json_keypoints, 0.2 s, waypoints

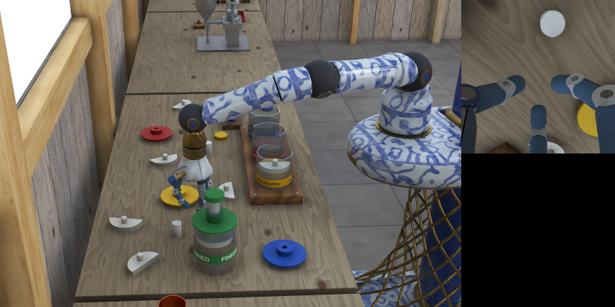R 687 96 848, 0 0 -100, 22 -97 0, 31, tips 0 -24 147, 20 12 147, -20 12 146. Base. Camera 904 1487 1749, -19 -86 -47, -98 22 0
{"arm": {"points": [686.9, 96.1, 968.0, 681.0, 121.1, 848.0, 692.5, 71.0, 848.0], "thumb": [0.0, -23.7, 146.6], "index": [20.5, 11.9, 146.6], "middle": [-20.4, 12.3, 146.3]}, "base": [0.0, 0.0, 0.000]}

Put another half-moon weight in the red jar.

{"arm": {"points": [687.3, 96.5, 967.7, 681.3, 121.6, 847.7, 692.8, 71.4, 847.7], "index": [20.3, 12.2, 146.6], "middle": [-20.4, 12.4, 146.2]}, "base": [21.4, 11.9, -0.021]}
